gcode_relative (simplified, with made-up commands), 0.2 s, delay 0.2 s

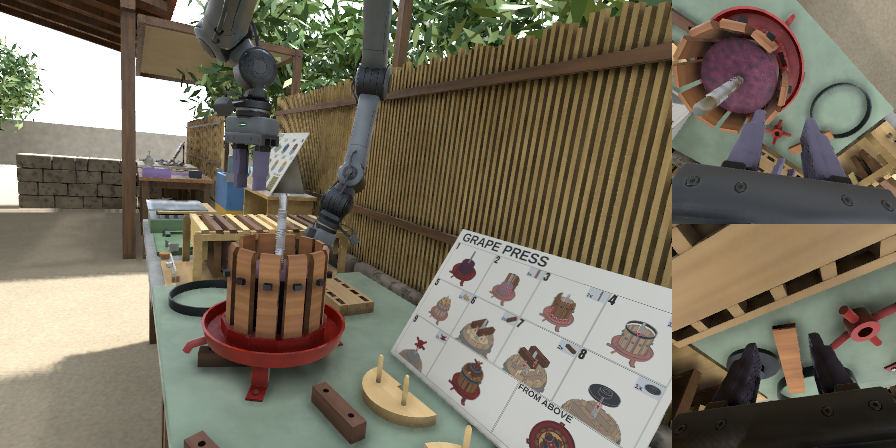R 140 -340 75, 37 4 -93, -11 99 0, 53. L 286 -67 328, 0 0 -100, 77 -64 0, 40. Base. Camera 228 695 396, -15 -97 -18, -99 14 9

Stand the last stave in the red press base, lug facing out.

T1 G91 G1 X12.8 Y0.7 Z-23.0 A0.1 B-1.5 C0.0 S52.8
